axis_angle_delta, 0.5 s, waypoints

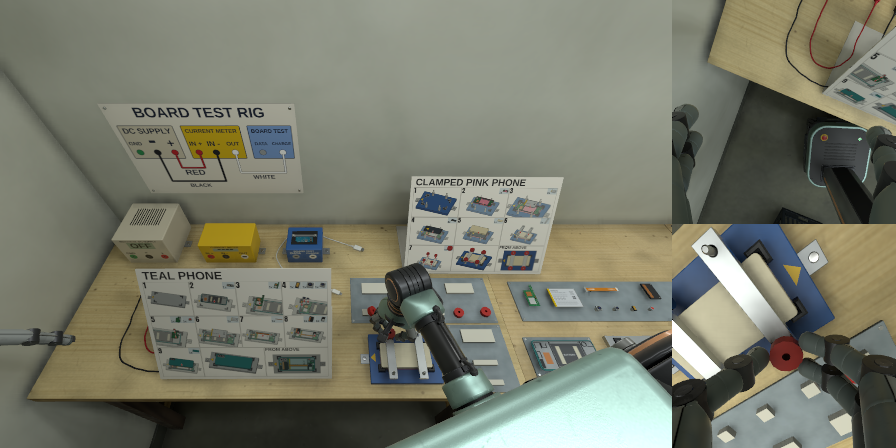R 371 -262 60, 0 1 -100, 79 62 0, 22, tips 0 -20 145, 12 20 146, -12 18 146. L 466 408 309, 17 0 -98, 0 -100 0, 126, tips 0 75 145, 12 -74 147, -12 -74 147. Base. Head -20 49. Camera 126 -26 833, 61 -22 -76, -34 -94 0

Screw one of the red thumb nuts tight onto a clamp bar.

right position: 0.2 0.0 0.0; rotation: 0.00 0.00 1.00 66.3; gripper: 2.1; thumb: 0.0 0.0 0.0; index: 0.0 0.0 0.0; middle: 0.0 0.0 0.0
left position: 0.0 0.0 0.0; rotation: 0.92 0.38 0.01 0.3
base: 0.0 0.0 0.0
head: 0.1 0.1
